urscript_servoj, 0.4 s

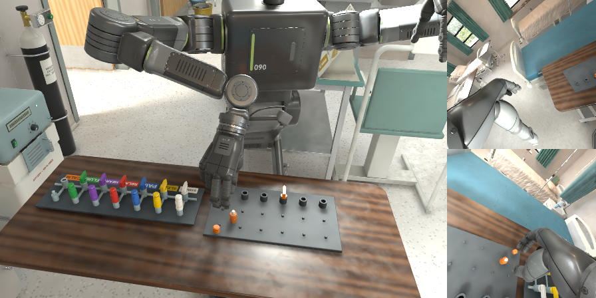R joints 112 38 -116 115 -119 81 -71, 487 -177 955, 0 0 -100, 88 -47 0, 32, tips 15 23 124, 24 70 125, 6 70 125, -10 40 66, -21 39 60. L joints 120 65 -65 121 95 -107 56, 354 269 1226, 0 0 -100, -100 0 0, 96, tips 15 12 123, 21 -106 124, 4 -106 125, -13 -107 122, -28 -104 102. Torso joints 285. Base. Camera 1052 -239 1476, -82 8 -57, 9 100 0
servoj([1.9531, 0.6621, -2.0252, 2.0120, -2.0735, 1.4179, -1.2315]) # right
rq_move(170) # right
set_thumb([0.015, 0.023, 0.124]) # right
set_index([0.024, 0.070, 0.125]) # right
set_middle([0.006, 0.070, 0.125]) # right
set_ring([-0.010, 0.040, 0.066]) # right
set_little([-0.021, 0.039, 0.060]) # right
servoj([2.0986, 1.1276, -1.1273, 2.1061, 1.6615, -1.8617, 0.9762]) # left
rq_move(0) # left
set_thumb([0.015, 0.012, 0.123]) # left
set_index([0.021, -0.106, 0.124]) # left
set_middle([0.004, -0.106, 0.125]) # left
set_ring([-0.013, -0.107, 0.122]) # left
set_little([-0.028, -0.104, 0.102]) # left
set_torso([0.285])
set_base([0.000, 0.000, 0.0000])

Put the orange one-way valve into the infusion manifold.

servoj([1.9001, 0.6071, -2.0312, 1.9821, -2.1106, 1.4093, -1.1820]) # right
rq_move(171) # right
set_thumb([0.015, 0.024, 0.124]) # right
set_index([0.024, 0.071, 0.125]) # right
set_ring([-0.010, 0.040, 0.065]) # right
set_little([-0.021, 0.039, 0.059]) # right
servoj([2.0979, 1.1288, -1.1271, 2.1062, 1.6620, -1.8606, 0.9758]) # left
